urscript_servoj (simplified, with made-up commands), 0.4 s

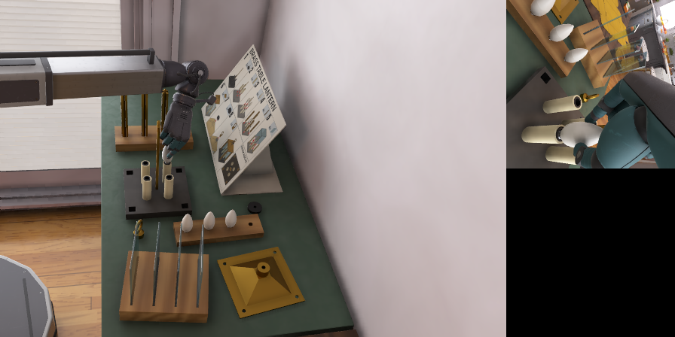R joints -3 84 261 -32 -113 93, 695 -50 928, -39 10 -91, -22 -98 -1, 9, tips 14 27 121, 16 67 123, 7 33 70, -8 29 64, -18 31 57. Torso joints 697. Base. Camera 348 -1104 1906, 38 63 -67, 91 -39 15
servoj([-0.0566, 1.4649, 0.261, -0.5550, -1.9750, 1.6173])
rq_move(232)
set_thumb([0.014, 0.027, 0.121])
set_index([0.016, 0.067, 0.123])
set_middle([0.007, 0.033, 0.070])
set_ring([-0.008, 0.029, 0.064])
set_little([-0.018, 0.031, 0.057])
set_torso([0.697])
set_base([0.000, 0.000, 0.0000])

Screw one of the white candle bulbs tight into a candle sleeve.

servoj([-0.0811, 1.4667, 0.231, -0.6184, -1.8344, 1.4753])
rq_move(215)
set_thumb([0.015, 0.022, 0.121])
set_index([0.016, 0.071, 0.123])
set_ring([-0.008, 0.029, 0.063])
set_little([-0.017, 0.031, 0.057])
set_base([0.000, 0.000, -0.0001])
